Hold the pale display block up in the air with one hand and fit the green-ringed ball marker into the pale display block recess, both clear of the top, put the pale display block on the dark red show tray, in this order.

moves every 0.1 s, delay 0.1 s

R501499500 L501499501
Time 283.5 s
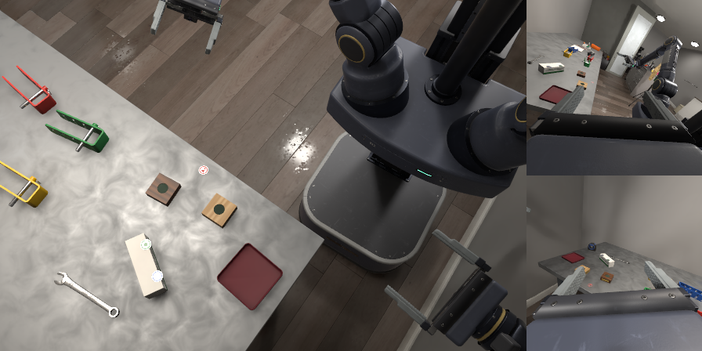C566 R455679404478507403407470519110e513613444 L560672285428507569562462568110e640618292

R500500496501501499500 L497501502499500500500
R499502489502502498492 L491505505498500499500
R498505478504505496500 L482510510496500499500
R496508467506507493485 L473514514493500498495
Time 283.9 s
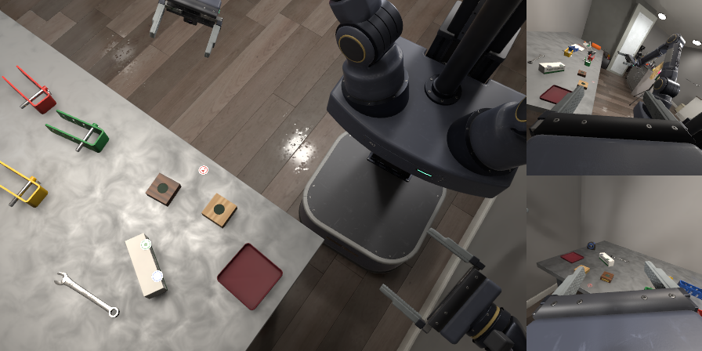C566 R455679402477509403406471520110e513612443 L558673286428508569562462569110e639618292

R494509457509509491500 L465518518491499497500
R492511452510511490478 L460521520490499497493
R492512448510512489500 L456523522490499497500
R493512448510512488493 L456523521490499496500
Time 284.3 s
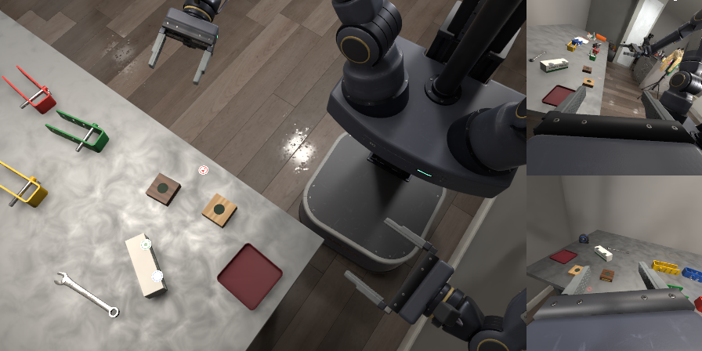C566 R452683386467522408406479528088e516607435 L544680293428518567560468573103e632619293

R493512448511512488500 L455523522489499496500
R493512448511512489493 L455523522489499496495
R493512449511512489500 L455523521489499497500
R493512448511512488493 L455522521489499497500
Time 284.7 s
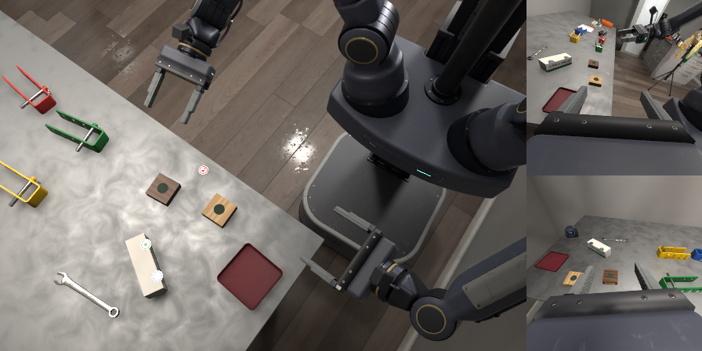C566 R448689364458540419410489541074e518604429 L526690301429531563558476577098e619621294

R493512449511512489500 L456522521489499497500
R493511448510512489494 L456522521489499496496
R495511449510512489500 L456523520489499496500
R495511448511512488493 L456524521489499496500
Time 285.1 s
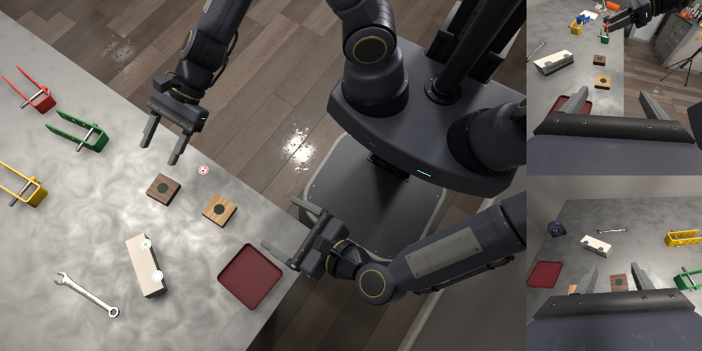C566 R444695341454561435417497556061e511607425 L505701311431546556557486581094e605624298

R494512450511511489500 L459527520490499497500
R494512450510511489494 L462532519490499497500
R493516452510512489500 L468535516491499497500
R491522456510512489500 L476533513492499498497
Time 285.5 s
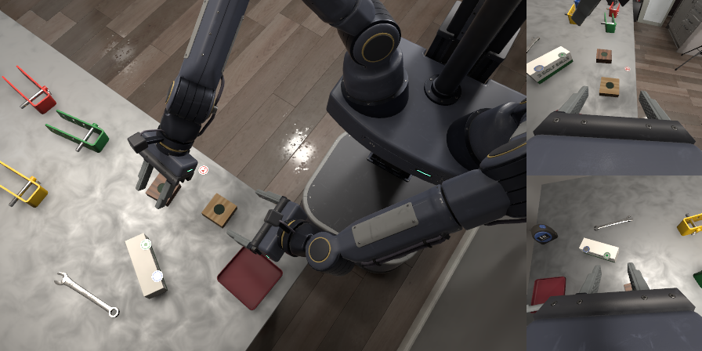C566 R442700320456576453427500568048e498616412 L488713319433556549556495583094e589631305

R490529465510511490500 L484527510494499499497
R489531477509509492500 L491519506496499499500
R490527486506506494500 L497510503498500499497
R492520492504504496500 L499504502
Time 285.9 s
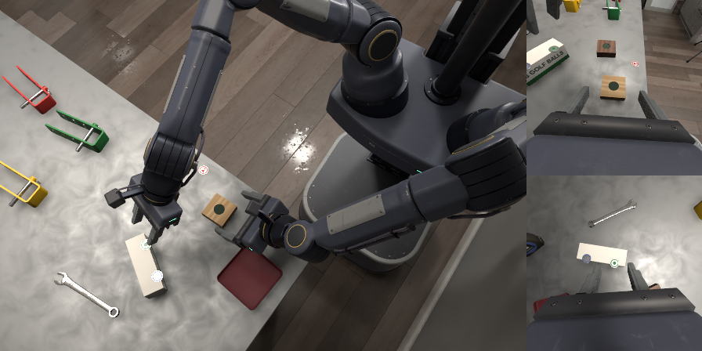C566 R437712307462587470437500578048e488629394 L481723323434561544555500583091e580637309

R496511497 L501500500
R499503499500501500500
hold
R501499501
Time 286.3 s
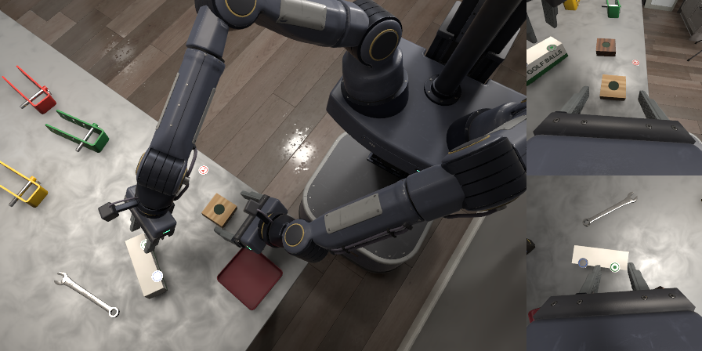C566 R435716305464589472440500580048e485635389 L481724323434562544555500583091e579638310

hold
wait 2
R502497500 L502498501
hold
hold
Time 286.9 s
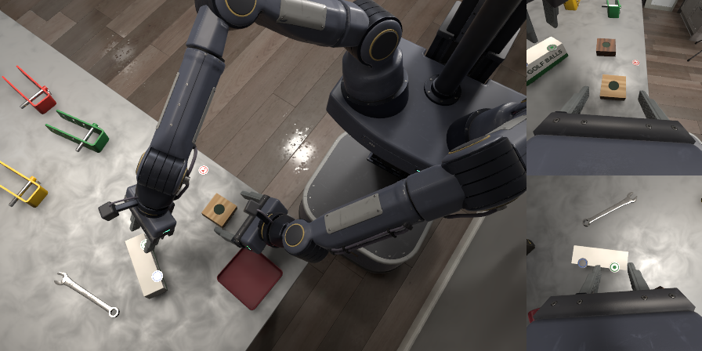C566 R435717305464589472440500580048e485635389 L481724323434562544555500583091e580638310

R502499501 L502499500
hold
R501500500500500500492 L501501500500500500496
R499505498 L496506503
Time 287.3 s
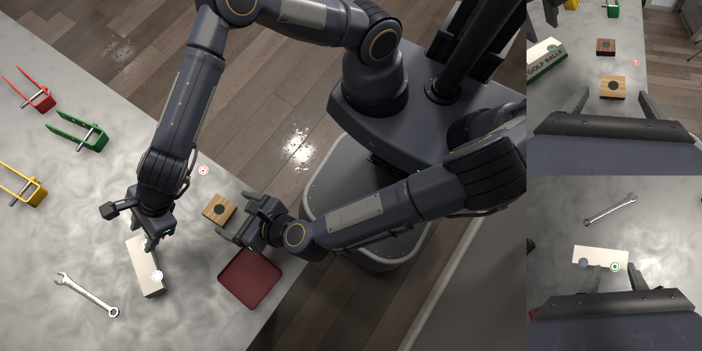C566 R435716305464589472440500580048e486635389 L481724323434562544555500583091e580638310

R497511497500500500483 L492513506500499500490
R496515497 L489518508
R496514497 L489520507500499501485
R498512498 L491518507
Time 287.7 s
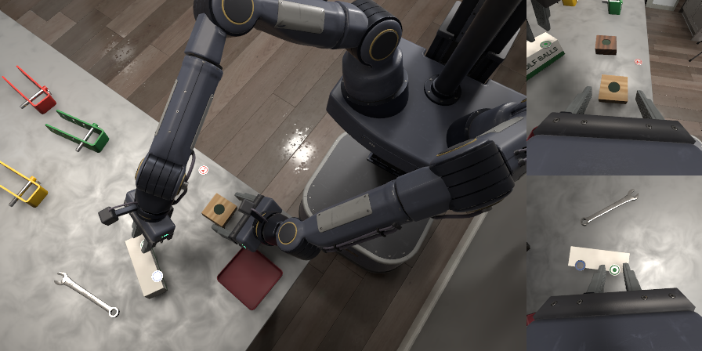C566 R434721304464589472440500580031e484638387 L477730325434562543555500584076e577642311

R500509499 L494513505
R501507500 L497506503
R501506500
hold
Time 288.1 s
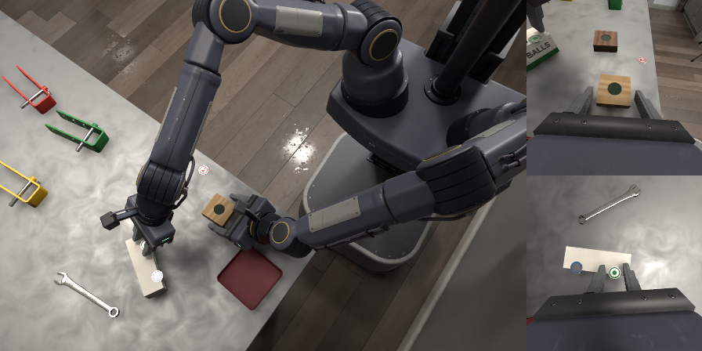C566 R433726304464589472440500580031e483641386 L475735327434561543554500584076e574648311

hold
hold
R502500500500500500490 L501499500500500500474
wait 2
L502499500
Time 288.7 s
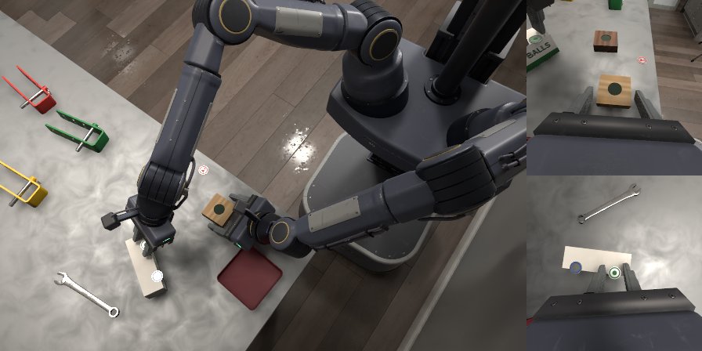C566 R433726304464589472440500580026e483641385 L475735327434561543554500584069e573648311

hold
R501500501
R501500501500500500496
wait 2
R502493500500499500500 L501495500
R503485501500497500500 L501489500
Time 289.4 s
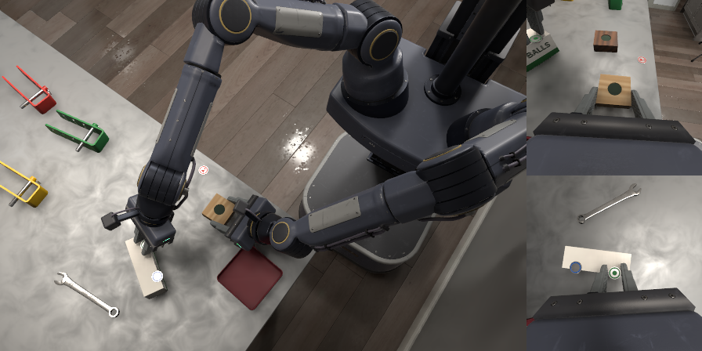C566 R433726304464589472440500580023e483641385 L475735326434561543554500584060e574648311

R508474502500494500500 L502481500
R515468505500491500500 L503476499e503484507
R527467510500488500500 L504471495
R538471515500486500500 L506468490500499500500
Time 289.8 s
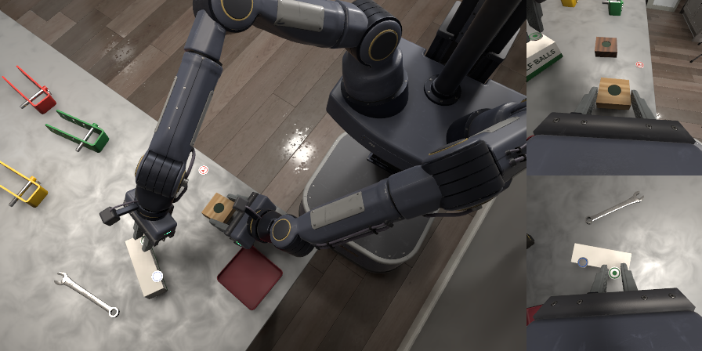C566 R435719304465589470435500576023e485636390 L475730326434561543554500584060e575643313

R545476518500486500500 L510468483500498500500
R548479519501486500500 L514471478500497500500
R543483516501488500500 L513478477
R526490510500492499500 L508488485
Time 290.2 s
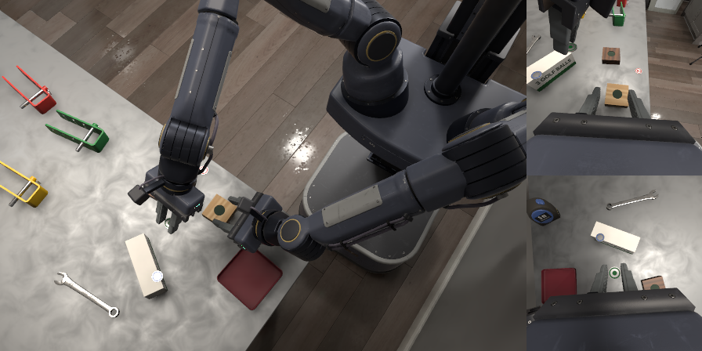C566 R452707311472589464420499561023e490624402 L478716320433561541552500585050e580635313

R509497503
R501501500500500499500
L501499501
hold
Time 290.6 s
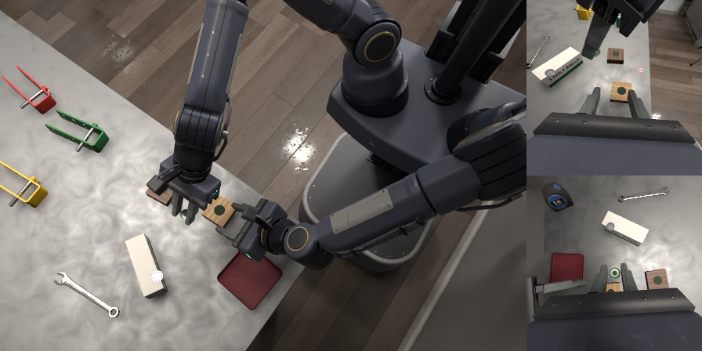C566 R458705313475589462417500555023e492621405 L480714316432561541551500586050e582633312

R501499501 L501500501500500500538
R495499505 L500505504
R488499509 L499510508500501500537
R485499510 L498516513
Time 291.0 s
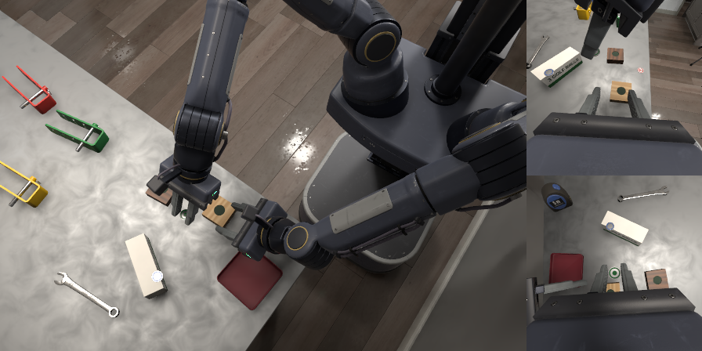C566 R458705314475589462417500555023e492621406 L480714316433562541551500586050e581633312

R487499510 L496522517500502500529
R493499506 L495528518
L493530516500501501496
L494527511
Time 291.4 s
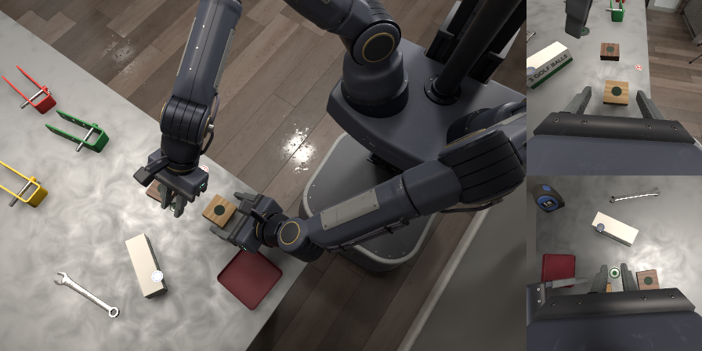C566 R453705317475589462417500555023e491623408 L478721322434562542553500585083e578639312

L495522506500500500497
L497516503
L498511502
L500506502
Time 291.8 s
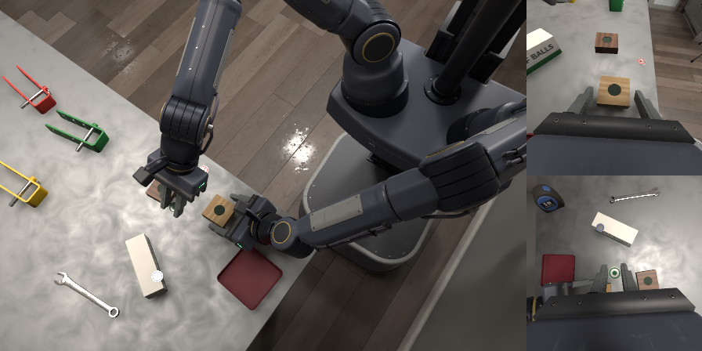C566 R452705318475589462417500555023e491623408 L475733326434562543554500584076e574647312

hold
L501499500
hold
L501499500500500500474
hold
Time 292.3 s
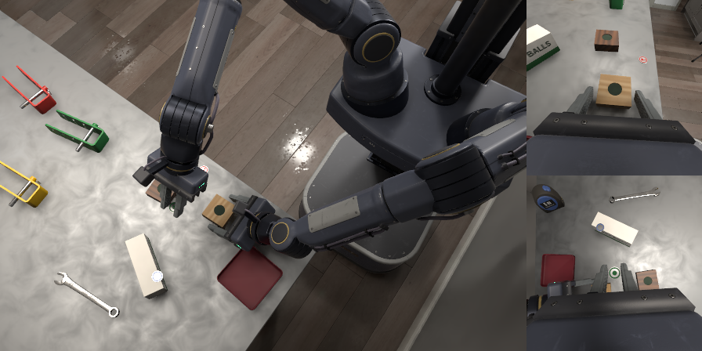C566 R452705318475589462417500555023e491623408 L475735326434562542554500584076e573648312

hold
hold
hold
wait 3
R508497502500498500500 L501491500
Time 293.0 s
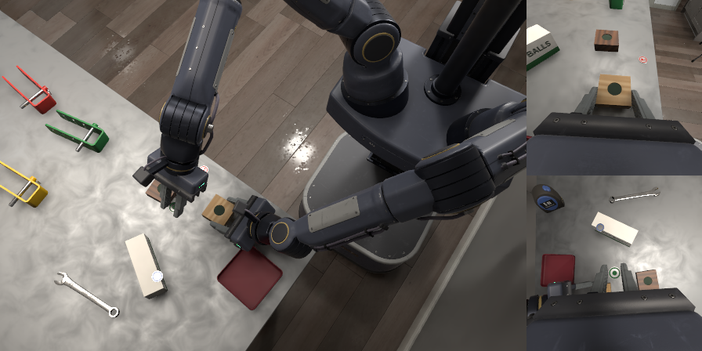C566 R452705318475589462417500555023e491623408 L475735326434562543554500584060e573648312

R516494503500496500500 L502482500
R527490506500494500500 L504469497
R535487507500492500500 L507462491499499501500
R544485509500490500500 L511458480500498501500
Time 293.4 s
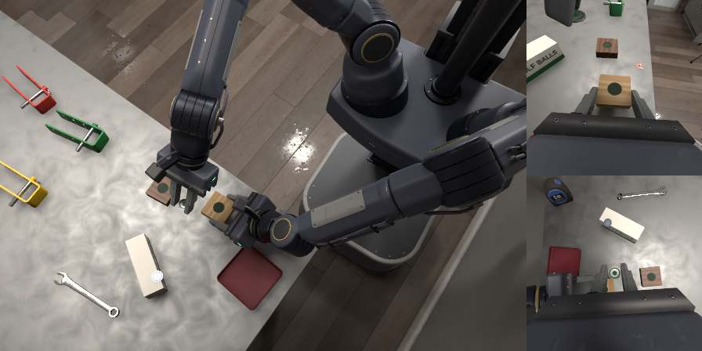C566 R458703319477589461414500551023e493620411 L475729326434562542554499584060e575643313

R550484509500488500500 L516460471500497500500
R552485505500487500500 L519467466500497500500
R548488498500487500500 L518476468500497500500
R534496485500490499500 L514484475500498500500
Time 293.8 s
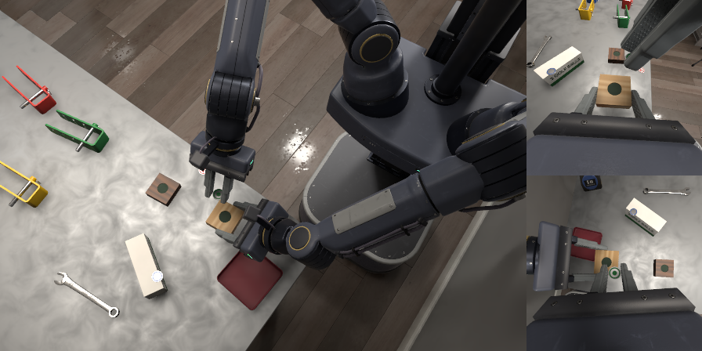C566 R479697322484589457406500535023e501612416 L481712314432561539550500587060e582633311

R516504475500494499500 L509489483
R503508476501497499500 L504495493500499500500
R499506483
R500502492
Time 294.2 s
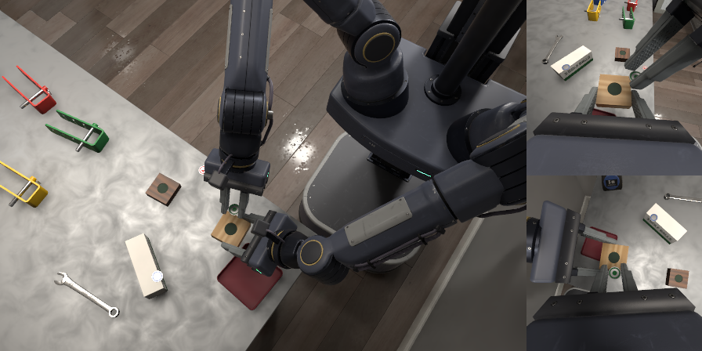C566 R484698313488589457404501527023e498615411 L484709308431562538548500588060e586630309

R501500498499500501500
hold
hold
R499502495
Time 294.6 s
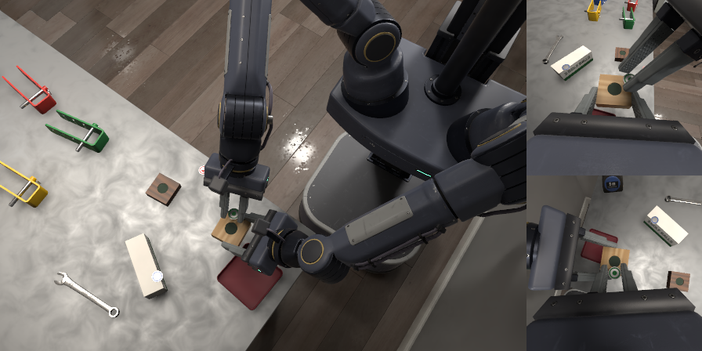C566 R484699312488589456404500527023e497616410 L484709308431562538548500588060e586629309

R497506490
R497509487
R497510489
R499508493
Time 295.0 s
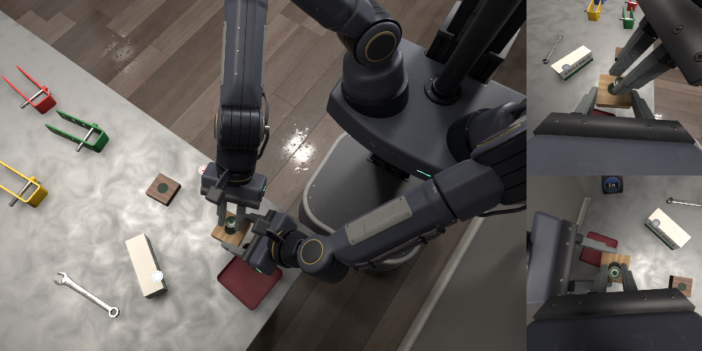C566 R483702308488589456404500527023e495618406 L484709308431562538548500588060e586630309

R500506497
R501505499
R501505499
hold
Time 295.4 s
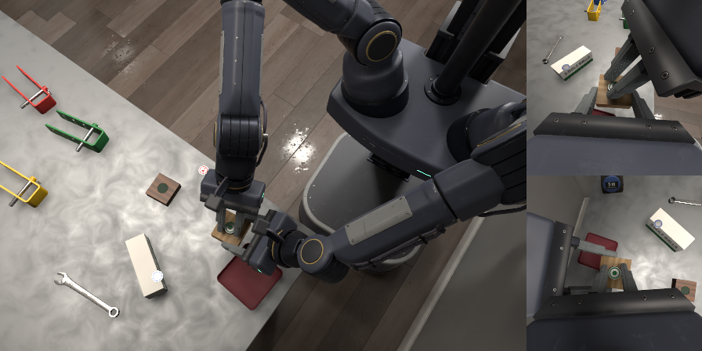C566 R482705306488589456404500527023e493620404 L484709308431562538548500588060e586629309

hold
R502500501
hold
hold
R501499501
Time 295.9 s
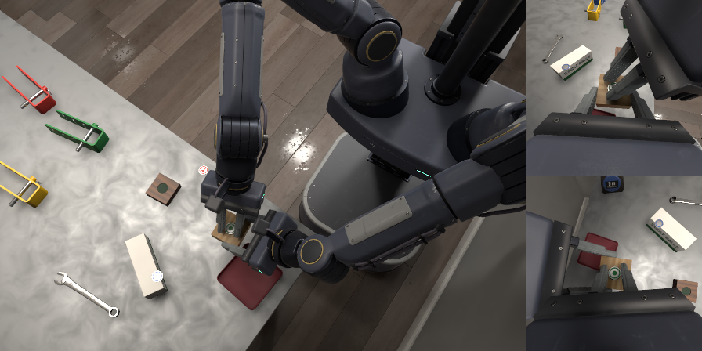C566 R482706306488589456404500527023e493620403 L484709308431562538548500588060e586630309

R501498501
hold
R502500500 L502498500
hold
hold
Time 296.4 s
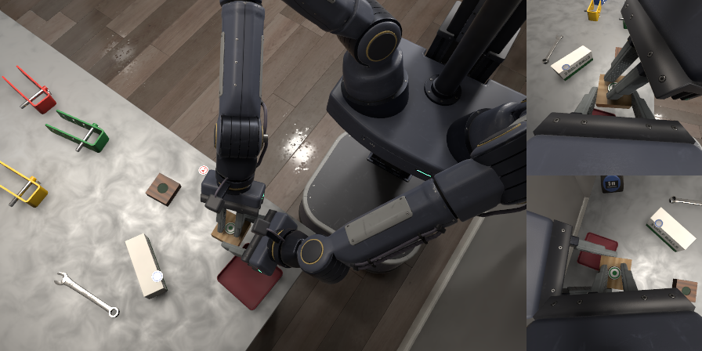C566 R483706306488589456404500527023e493620403 L484709308431562538548500588060e586629309

hold
R501500501500500500510
R501500501500500500508
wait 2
R502500500
hold
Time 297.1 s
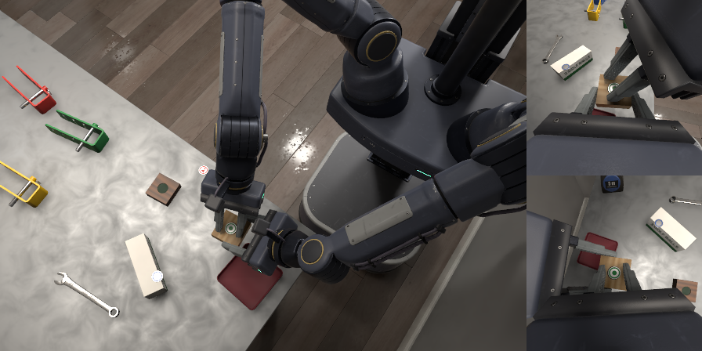C566 R482706306488589456404500527031e493620404 L484709308431562538548500588060e586629309

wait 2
R503493504
R504486509500500500505 L501499499
R506475518 L504503494500502500500
R509470525500500500514 L507507488500504500500
